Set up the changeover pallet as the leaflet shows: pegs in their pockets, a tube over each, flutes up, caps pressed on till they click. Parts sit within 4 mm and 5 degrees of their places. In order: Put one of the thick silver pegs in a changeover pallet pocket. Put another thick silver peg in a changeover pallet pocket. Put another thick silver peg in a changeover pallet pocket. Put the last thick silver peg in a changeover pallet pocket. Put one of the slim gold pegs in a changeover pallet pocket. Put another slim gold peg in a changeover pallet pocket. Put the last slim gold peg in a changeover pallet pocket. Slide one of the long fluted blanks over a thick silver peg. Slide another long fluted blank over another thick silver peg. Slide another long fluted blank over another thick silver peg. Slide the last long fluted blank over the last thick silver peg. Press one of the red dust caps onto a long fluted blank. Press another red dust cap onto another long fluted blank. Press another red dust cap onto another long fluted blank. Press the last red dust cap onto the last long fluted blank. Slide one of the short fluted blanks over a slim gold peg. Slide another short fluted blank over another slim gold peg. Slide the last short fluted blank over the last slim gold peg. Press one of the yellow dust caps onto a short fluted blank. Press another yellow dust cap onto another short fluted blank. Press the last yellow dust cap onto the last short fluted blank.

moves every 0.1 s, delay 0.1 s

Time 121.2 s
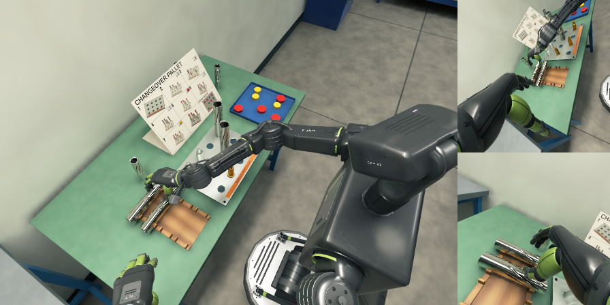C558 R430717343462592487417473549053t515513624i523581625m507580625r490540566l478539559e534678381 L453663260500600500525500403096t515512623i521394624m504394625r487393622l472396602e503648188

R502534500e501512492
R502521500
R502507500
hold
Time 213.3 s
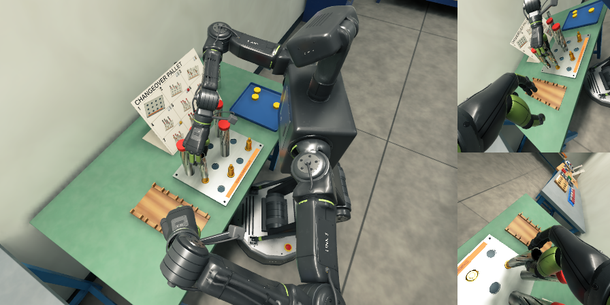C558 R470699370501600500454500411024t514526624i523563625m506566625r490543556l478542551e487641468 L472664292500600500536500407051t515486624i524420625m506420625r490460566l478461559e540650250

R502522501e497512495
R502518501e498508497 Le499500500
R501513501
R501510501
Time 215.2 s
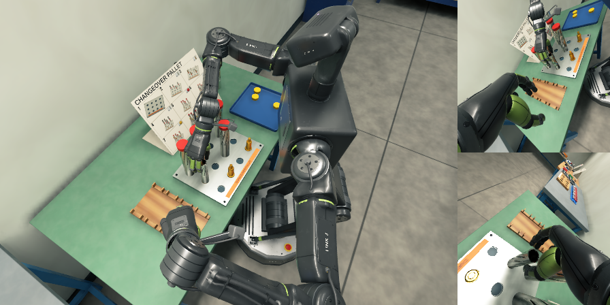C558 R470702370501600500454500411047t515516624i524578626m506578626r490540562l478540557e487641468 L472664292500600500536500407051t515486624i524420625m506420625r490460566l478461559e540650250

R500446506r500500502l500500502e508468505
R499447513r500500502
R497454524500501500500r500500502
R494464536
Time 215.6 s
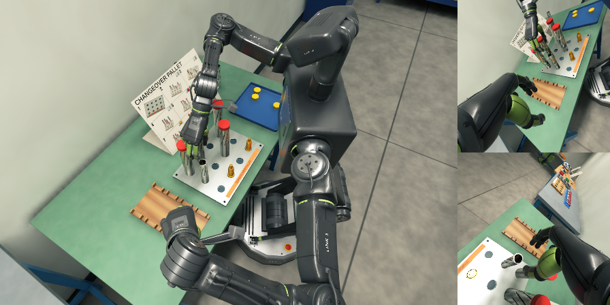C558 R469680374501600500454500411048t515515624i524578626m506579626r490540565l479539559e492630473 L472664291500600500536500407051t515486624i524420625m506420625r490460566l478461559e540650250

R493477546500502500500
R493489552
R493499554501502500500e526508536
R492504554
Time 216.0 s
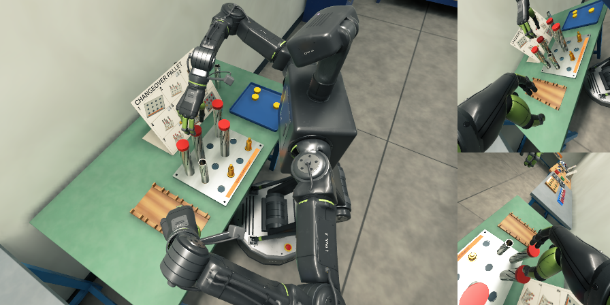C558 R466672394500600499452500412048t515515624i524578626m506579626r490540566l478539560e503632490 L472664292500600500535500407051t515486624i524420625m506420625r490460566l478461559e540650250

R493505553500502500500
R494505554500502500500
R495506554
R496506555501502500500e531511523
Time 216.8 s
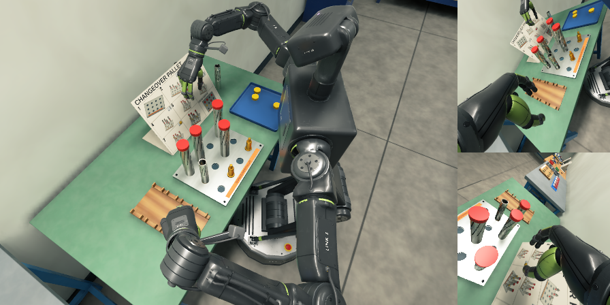C558 R462677441500600499447500415048t515515624i524578626m506579626r490540566l478539560e531644512 L472664292500600500536500407051t515486624i524420625m506420625r490460566l478461559e540650250

R506505554501502500500
R508506554501502500500
R510506553
R513505553500502500500
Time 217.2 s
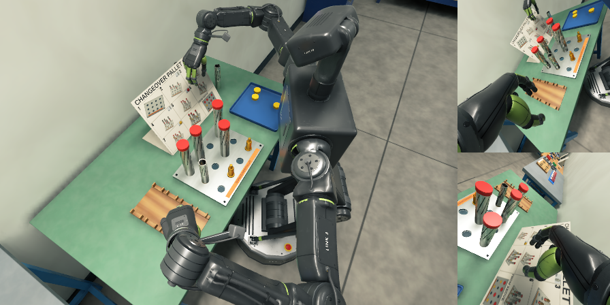C558 R465680465500600500445500416048t515515624i524578626m506579626r490540566l478539560e544648516 L472664292500600500536500407051t515486624i524420625m506420625r490460566l478461559e540650250

R515505553
R516505552501502500500
R516505552501502500500
R517505551500502499500
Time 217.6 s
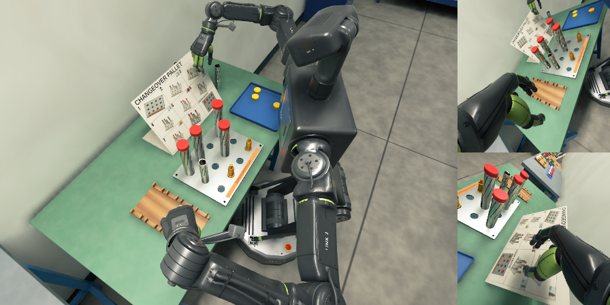C558 R471683488499600500443499418048t515515624i524578626m506579626r490540566l478539560e556649518 L472664292500600500536500407051t515486624i524420625m506420625r490460566l478461559e540650250

R517507550
R516511550501502500500
R514520545
R513531538
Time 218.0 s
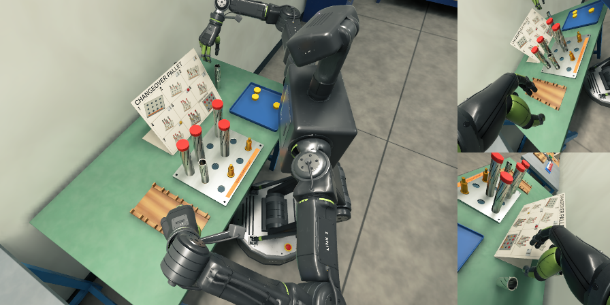C558 R478687510500600499441499420048t515515624i524578626m506579626r490540566l478539560e562650518 L472664292500600500536500407051t515486624i524420625m506420625r490460566l478461559e540650250

R509534525500501500500
R505531512
R502521504
R501508500501500500500
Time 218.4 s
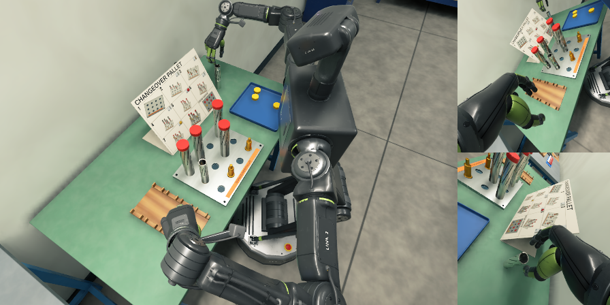C558 R481701520500600499440499420048t515515624i524578626m506579626r490540566l478539560e562651518 L472664292500600500536499407051t515486624i524420625m506420625r490460566l478461559e540650250

hold
hold
hold
hold
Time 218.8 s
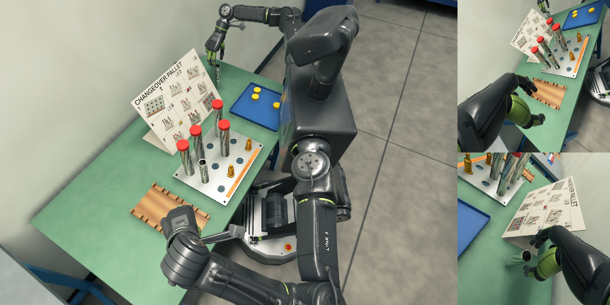C558 R481702520500600500440500420048t515515624i524578626m506579626r490540566l478539560e563651518 L472664292500600500536500407051t515486624i524420625m506420625r490460566l478461559e540650250

hold
R500498498
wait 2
R501501499t500501500i500498500m500498500
R501511499t500505500i500494500m500495500
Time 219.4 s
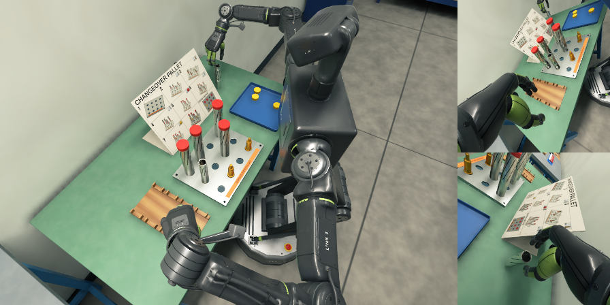C558 R481702519500600500440500420048t515515624i524578626m506579626r490540566l478539560e563651518 L472664292500600500536500407051t515486624i524420625m506420625r490460566l478461559e540650250

R501521499m500495500
R500524499t500505500i500494500m500495500
R501522499t500504500i500494500m500495500
R501512499t500504500i500494500m500495500
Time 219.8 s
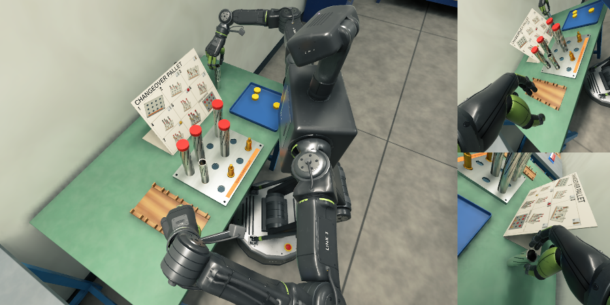C558 R480711519500600500440500420037t515520624i524571626m506573626r490540566l478539560e562652518 L472664292500600500536500407051t515486624i524420625m506420625r490460566l478461559e540650250

R501503500t500504500i500493500m500495500
Rt500504500i500493500m500494500
Rt500505500i500493500m500494500
Rt499500500i500499499m500494500
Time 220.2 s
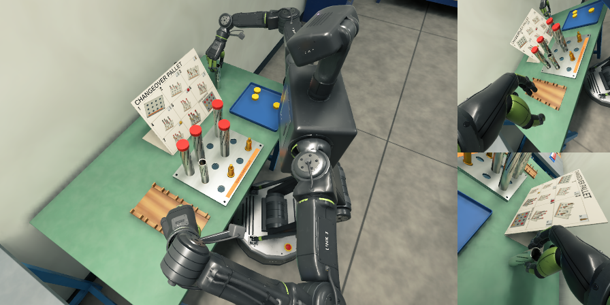C558 R481713519500600500440500420027t515523625i524564626m506566626r490540566l478539560e562652518 L472664292500600500536500407051t515486624i524420625m506420625r490460566l478461559e540650250

Rt500507499i499495499m500498499
Rt501516496i499492497m500495497r500500498l500500498
Rt502522494i498490497m500493496r500500497l501500497
Rt502517495i499491497m500494497
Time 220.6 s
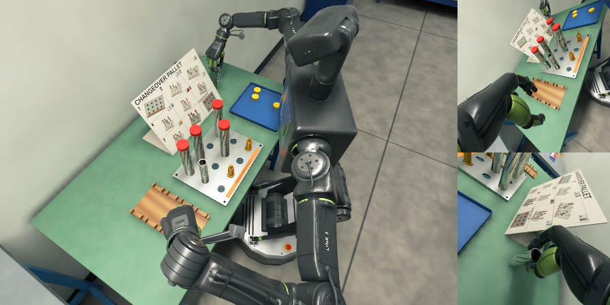C558 R481713519500600500440500420025t515524625i524563626m506565625r491540565l478539559e562652518 L472664292500600500536500407051t515486624i524420625m506420625r490460566l478461559e540650250

Ri498491497m500493497r500500497l501501497
Rr500500497
Rt502517496i498490497l500500498
R500496499r499500497l500500498
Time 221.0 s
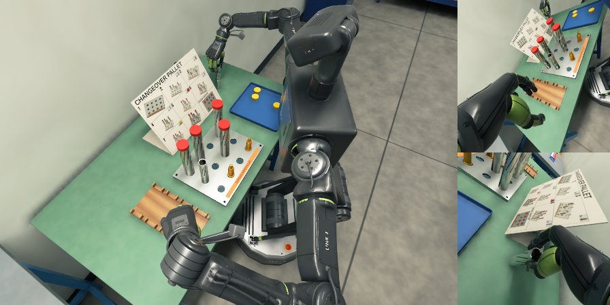C558 R481713519500600500440500420024t515525624i524563626m506565625r491540560l479540555e562652518 L472664292500600500536500407051t515486624i524420625m506420625r490460566l478461559e540650250

R500485499t502518495l500500498
R500470500m500492497r500501497l500501498
R500455500t502520495i498489497r500501498l500501498
R501446499t502521494i498488496m499491496
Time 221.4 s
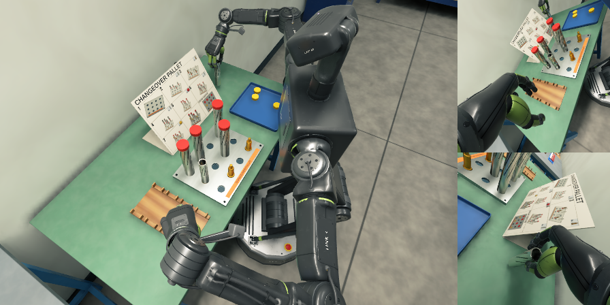C558 R480702519500600500440500420024t515525624i524563626m507565625r490541557l478541552e563651518 L472664292500600500536499407051t515486624i524420625m506420625r490460566l478461559e540650250

R501442498t502522494m499490496r500501499l500501498
R500443498
R499444495r500501499
R498446490500498500500r499502499
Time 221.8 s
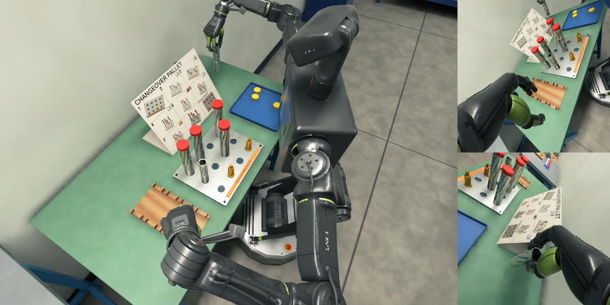C558 R480678518500600500440500420023t515525624i525563626m506565625r490542556l478542551e560649518 L472664292500600500536499407051t515486624i524420625m506420625r490460566l478461559e540650250

R497449481500496500500
R496454471500495499500
R496464460500493499500
R495474452500492500500e486492497
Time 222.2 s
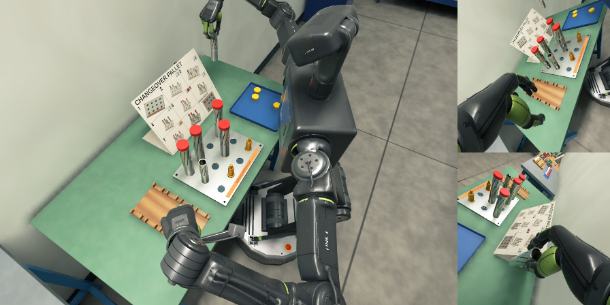C558 R479659507500600500446500416023t515525624i525562626m506565625r490543556l478542550e552647517 L472664292500600500536499407051t515486624i524420625m506420625r490460566l478461559e540650250

R494483447500491500500
R495489447499491500500
R495493445499491500500
R495493446499491500500
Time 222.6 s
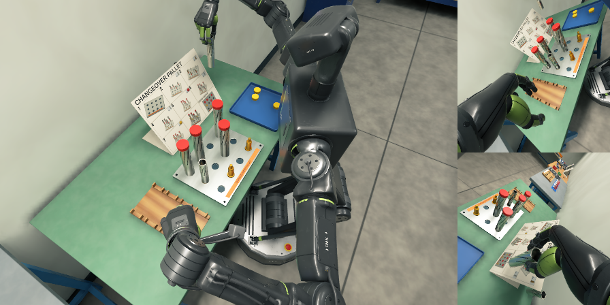C558 R476654483500600500458501409023t515525624i525562626m506565625r490543556l478542550e545645516 L472664292500600500536499407051t515486624i524420625m506420625r490460566l478461559e540650250

R496492446499491500500
R499492446499491500500
R501492446499490501500e477492492
R503492446499490501500e476489490
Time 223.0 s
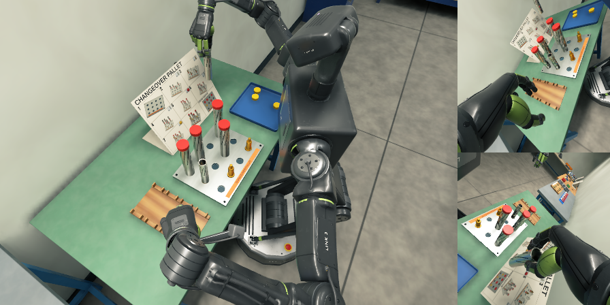C558 R475651460500600500472500404023t515525624i525562626m506565625r490543556l478542551e534642513 L471664292500600500536499407051t515486624i524420625m506420625r490460566l478461559e540650250

R506491447500491500500
R508492447500491500500
R509492447499490500500
R511492447499490500500
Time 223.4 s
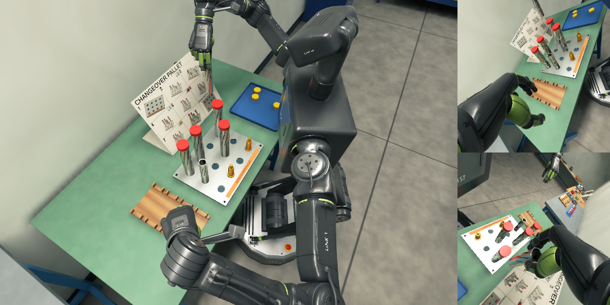C558 R477648436500600500486500401023t515526624i525562626m506565625r490543556l478542550e522638506 L472664292500600500536500407051t515486624i524420625m506420625r490460566l478461559e540650250

R514492448499491500500e473487480
R517492449499491500500e475485479
R518492450499491501500e474485475
R519492450499491501500e474485472
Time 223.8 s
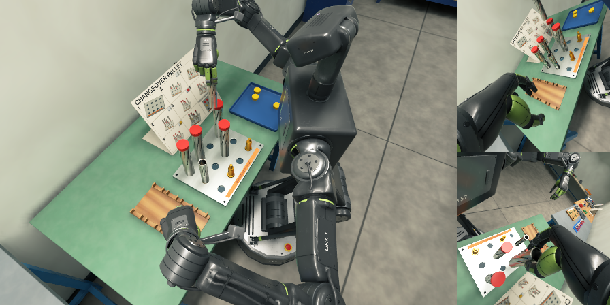C558 R484645413500600500500500400023t515526624i525562626m506565625r490543556l478542550e510632497 L472664292500600500536500407051t515486624i524420625m506420625r490460566l478461559e540650250

R520492451499491500500e474485468
R520494451500491500500e475486466
R520502452499491500500e476490465
R519512455499491500500e479495468
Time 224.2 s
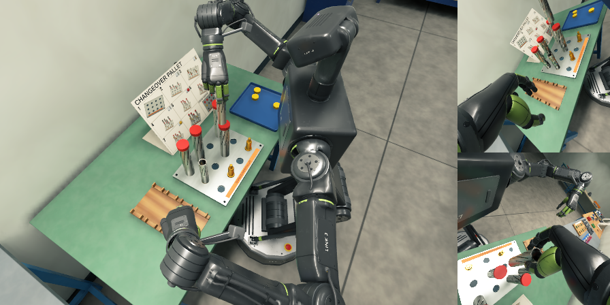C558 R492644391500600500514500401023t515526624i525562626m506565625r490543556l478542550e499626482 L471664292500600500536500407051t515486624i524420625m506420625r490460566l478461559e540650250

R516527464499493500500
R512540474499495500500
R508548486499497500500
R505552495t503521494i497488496e493524500
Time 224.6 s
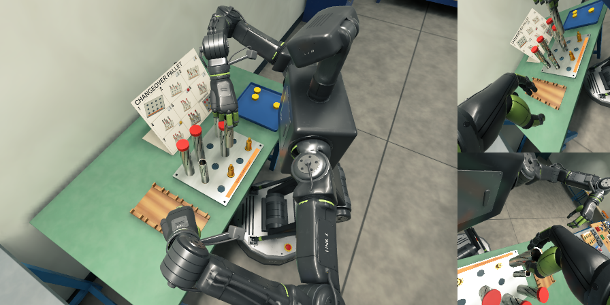C558 R497661378500600500522500403023t515526624i525562626m506565625r490543556l478542550e492631474 L472664292500600500536500407051t515486624i524420625m506420625r490460566l478461559e540650250

R502554500e496525504
R502551502e497526503
R502542502e498522503
R502530501e499514502
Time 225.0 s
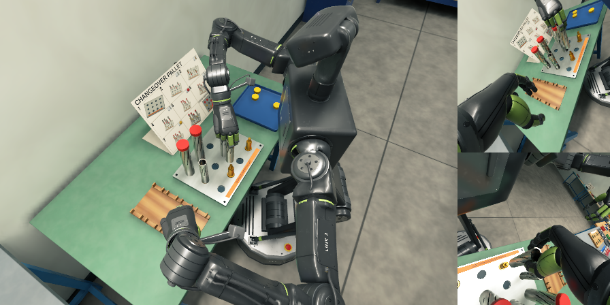C558 R497683377500600500522500402023t516525624i524563626m505565625r490543556l478542550e491641475 L472664292500600500536500407051t515486624i524420625m506420625r490460566l478461559e540650250

R502515501
hold
R501498501
hold
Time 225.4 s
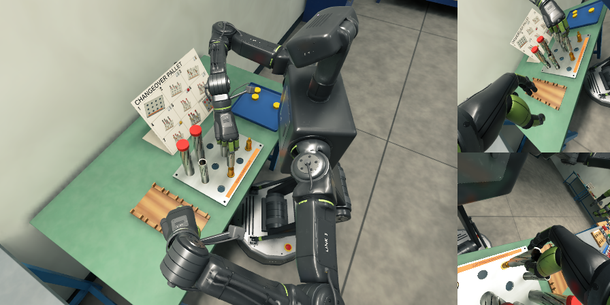C558 R497687377500600500522500402023t516525624i524563626m505565625r490543556l478542550e491643476 L472664292500600500536500407051t515486624i524420625m506420625r490460566l478461559e540650251

hold
hold
R501499502
hold
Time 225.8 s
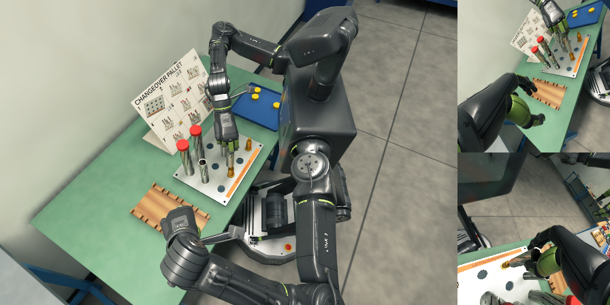C558 R497687377500600500522500402023t516525624i524563626m505565625r490543556l478542550e491643476 L471664292500600500536500407051t515486624i524420625m506420625r490460566l478461559e540650251

hold
hold
R503505501501500500500
R504512501t501522494m501491497
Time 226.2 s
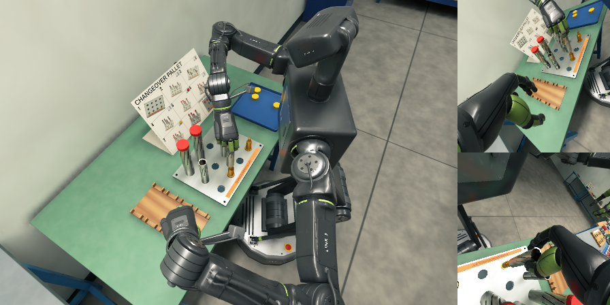C558 R497688378500600501522501402023t516525624i524563626m505565625r490543556l478542550e491644476 L472664292500600500536500407051t515486624i524420625m506420625r490460566l478461559e540650251

R503514501501500500500
R502512501
R502506501
hold
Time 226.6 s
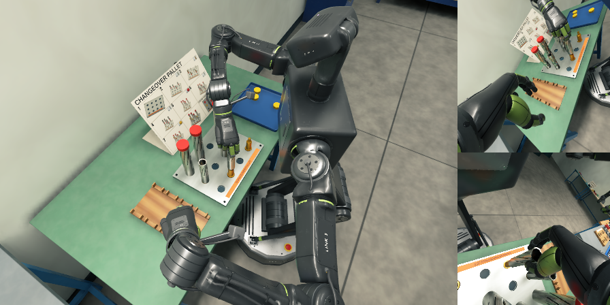C558 R498694378500600502522502402024t515525624i524563626m507566625r490543556l478542550e490646475 L471664292500600500536500407051t515486624i524420625m506420625r490460566l478461559e540650251

hold
hold
R501499501
R501500501499500501500
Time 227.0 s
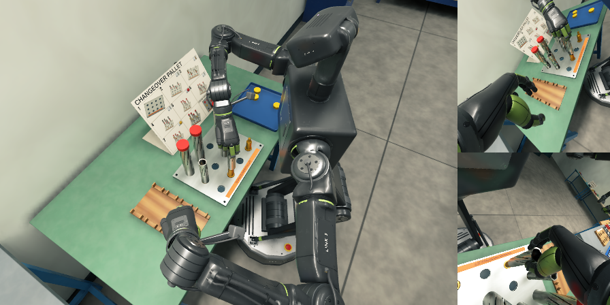C558 R498694378500600502522501402024t515525624i524563626m507566625r490543556l478542550e490646475 L472664292500600500536500407051t515486624i524420625m506420625r490460566l478461559e540650250

R501501501
R501502501500500501500
R501503501500500501500
R502503501
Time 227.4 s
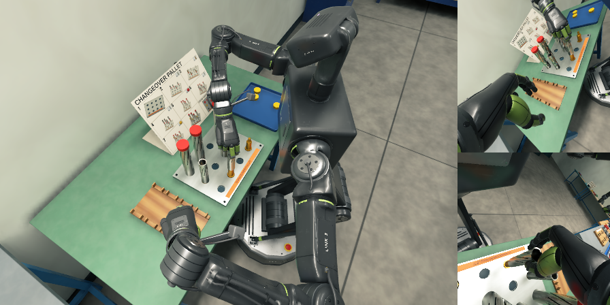C558 R498696378499600501522501402024t515525624i524563626m507566625r490543556l478542550e490647476 L472664292500600500536500407051t515486624i524420625m506420625r490460566l478461559e540650250

R502503501
R501503501
Rt503522493
hold
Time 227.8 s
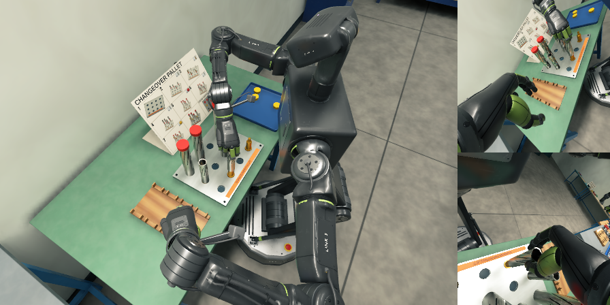C558 R498697378499600501522501402024t515525624i524563626m507566625r490543556l478542550e490648476 L472664292500600500536500407051t515486624i524420625m506420625r490460566l478461559e540650250

hold
R501510501
R502520501
R502522501
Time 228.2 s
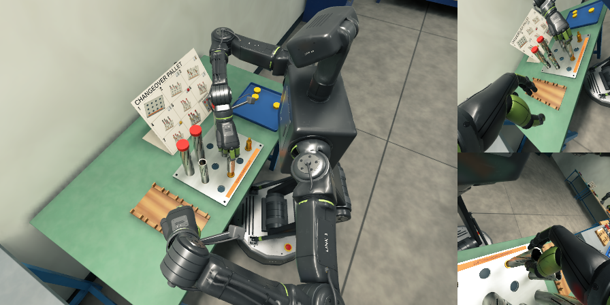C558 R498702378499600501522501402024t515526624i524563626m507566626r490543556l478542550e490651476 L472664292500600500536500407051t515486624i524420625m506420625r490460566l478461559e540650250

R501518501
R501514501
R502509501e500504500
Re499498498
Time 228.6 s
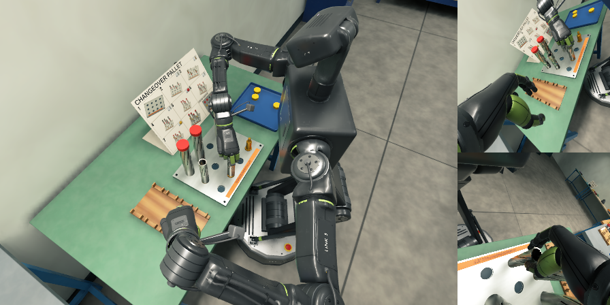C558 R498709378499600501522501402024t515526624i524563626m507566625r490543556l478542550e490655475 L472664292500600500536500407051t515486624i524420625m506420625r490460566l478461559e540650250

R501500501 Le499501500
hold
hold
hold
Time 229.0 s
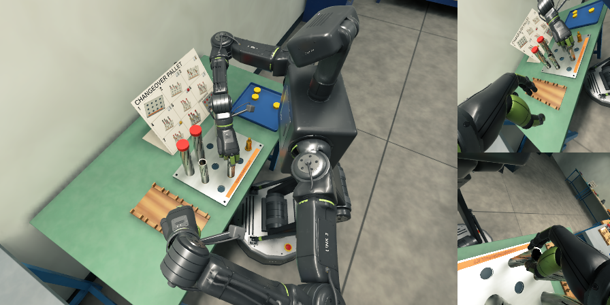C558 R498709378499600501522501402024t515526624i524563626m507566625r490543556l478542550e490654475 L472664292500600500536500407051t515486624i524420625m506420625r490460566l478461559e540650250

hold
Rt502511497i499494498m500495498
R501499501t499500500i500499500m500499500
Rt500498500i500502500m500502500
Rt500496500i500504500m500504500
Rt500491500i500514500m500511500r500499502l500499501
Rt500491500i499514500m500511500r501496504l501498505
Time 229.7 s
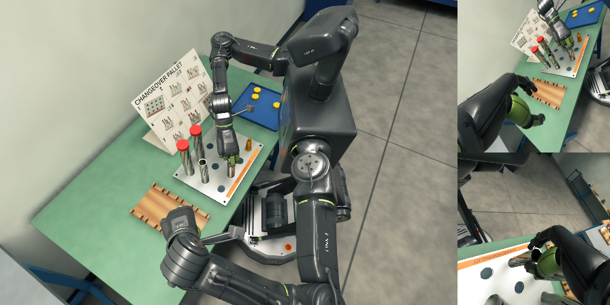C558 R498709378499600501522501402031t515522624i524566626m507569626r490543556l478542551e490654475 L472664292500600500536500407051t515486624i524420625m506420625r490460566l478461559e540650250

Rt500496500i499509500m500507500r500499505l500499504
Rr500499503l501498504
R501498501t501500500i500501500m500501500r500501505l500499504
R501487501t500499500l501499504
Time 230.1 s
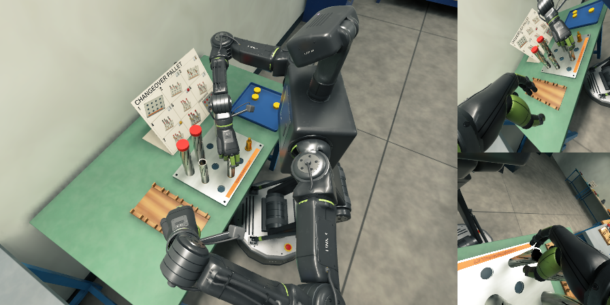C558 R498709378499600501522501402047t515516624i524578626m507578626r490541561l478539555e490654475 L472664292500600500536500407051t515486624i524420625m506420625r490460566l478461559e540650250

R501473501t500499500
R501459501r500500502
R500450502l500500501
R498446506500501501500r500499501
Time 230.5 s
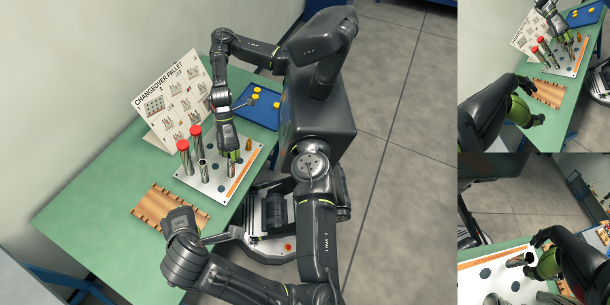C558 R498696378499600501522501402048t515515624i524578626m507578626r490541565l479539559e491645476 L472664292500600500536500407051t515486624i524420625m506420625r490460566l478461559e540650250

R495447512500502501500r500499501
R490453522500504501500
R486462533500506501500e520485526
R482474542499508501500e526494533
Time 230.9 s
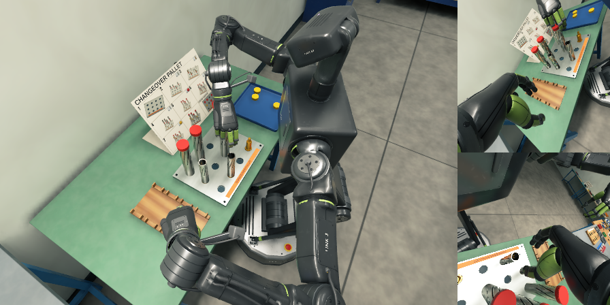C558 R494674385497600501518501402048t515515624i524578626m507579626r490540566l479539560e497637484 L472664291500600500536500407051t515486624i524420625m506420625r490460566l478461559e540650250

R479486547499509502500e529503535
R478495550500510502500e531508534
R478498550500510502500e532509531
R478500549500510503500e532508527
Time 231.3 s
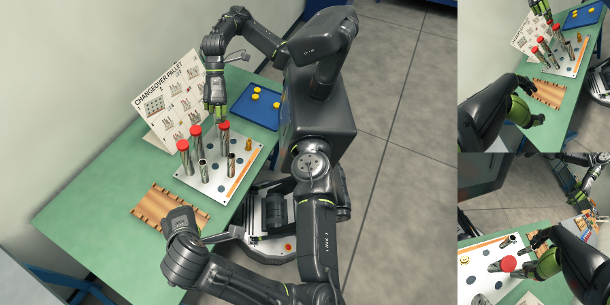C558 R485669405494600500503500400048t515515624i524578626m507579626r490540566l479539560e511640499 L472664292500600500536500407051t515486624i524420625m506420625r490460566l478461559e540650250

R477500549500510503500
R478500550500511503500
R478499551500511503500
R478499551500510503500
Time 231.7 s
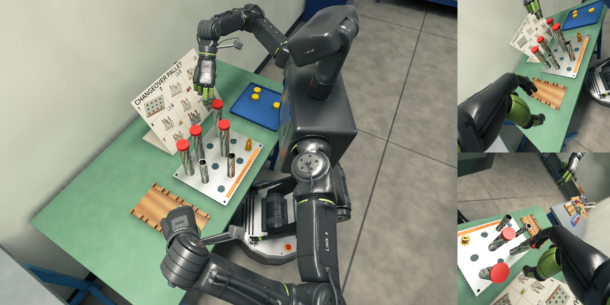C558 R474669427490599500488499401048t515515624i524578626m507579626r490540566l479539560e524644509 L472664292500600500536500407051t515486624i524420625m506420625r490460566l478461559e540650250

R478499550499510503500
R478500549499510502500
R477499549500510502500
R477499550500511503500e514501505
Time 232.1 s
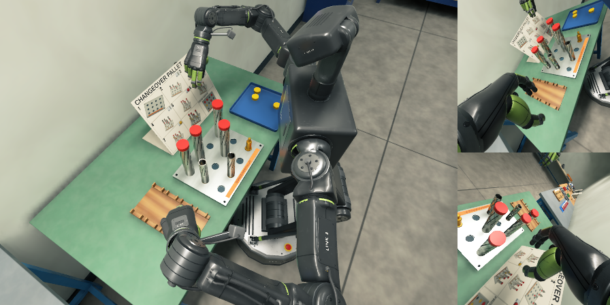C558 R464669449487599500473496404048t515515624i524578626m507579626r490540566l479539560e533646513 L472664292500600500536500407051t515486624i524420625m506420625r490460566l478461559e540650250

R478500550500511503500e512499504
R479499549500510503500
R478499549500510503500
R478499549500511503500
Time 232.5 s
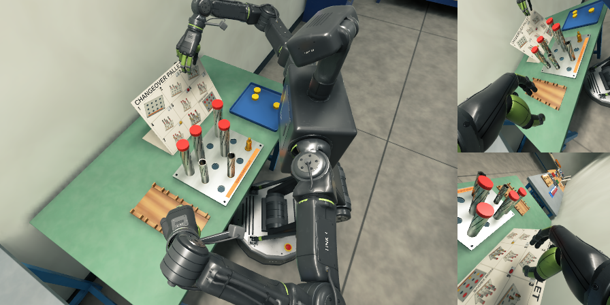C558 R454669470483599501458494409048t515515624i524578626m507579626r490540566l479539560e536647514 L472664292500600500536500407051t515486624i524420625m506420625r490460566l478461559e540650250

R478499549500511503500
R478499549500510503500
R478499549500510503500
R478499549500510503500e488497495
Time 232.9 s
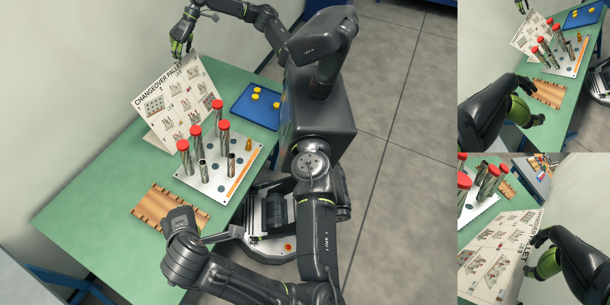C558 R443669492479598503444491417048t515515624i524578626m507579626r490540566l479539560e534647513 L472664292500600500536500407051t515486624i524420625m506420625r490460566l478461559e540650250

R478501548500510503500e484494494
R478506547500510503500
R480516544500509503500
R483529537501508502500
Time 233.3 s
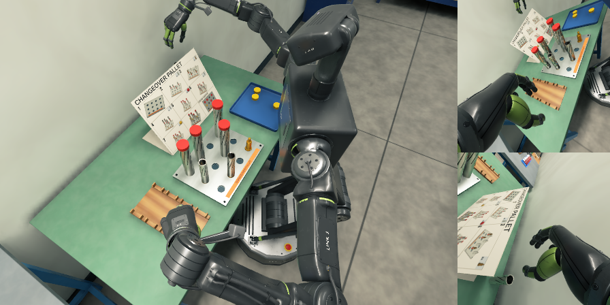C558 R433671513476597505433487427048t515515624i524578626m507579626r490540566l479539560e526646510 L472664292500600500536500407051t515486624i524420625m506420625r490460566l478461559e540649250

R488540528501506502500
R493547517501504502500
R497551508
R500544503
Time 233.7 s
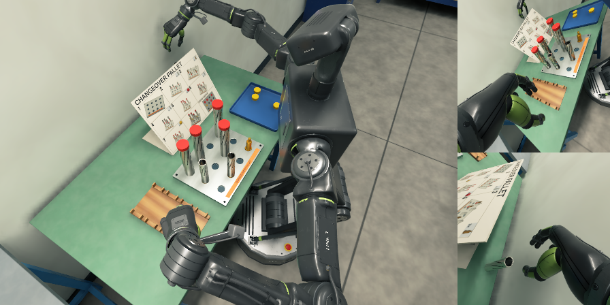C558 R428690524475597507428486432048t515515624i524578626m507579626r490540566l479539560e522654508 L472664292500600500536500407051t515486624i524420625m506420625r490460566l478461559e540649250

R501533501
R501518499
hold
R501500499
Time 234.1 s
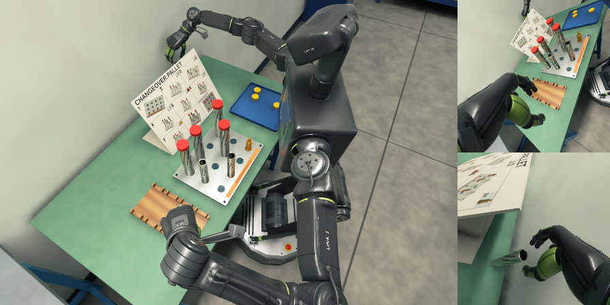C558 R428702525474596507428486432048t515515624i524578626m507579626r490540566l479539560e522658507 L472664292500600500536499407051t515486624i524420625m506420625r490460566l478461559e540649250

hold
Rt500502500i500498500m500498500
R501508498t500505499i500497499m500497499
R500519497t500502500i500499500m500499500
